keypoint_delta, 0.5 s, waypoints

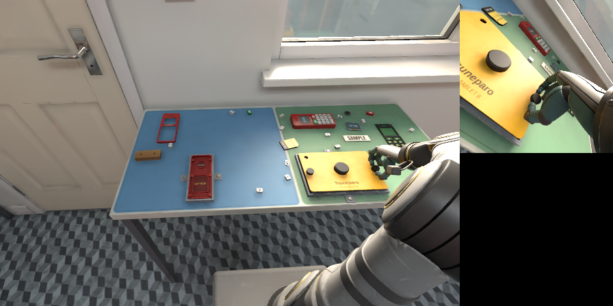R 407 504 388, 0 100 -2, -3 2 100, 12, tips 14 22 91, 14 57 91, 6 36 62. Base. Head -3 48. Camera 1327, 0 74 67, 100 0 0

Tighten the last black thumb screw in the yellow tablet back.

R498499500525501527474500479t500500500i500500500m500500499 B500500500 E499500
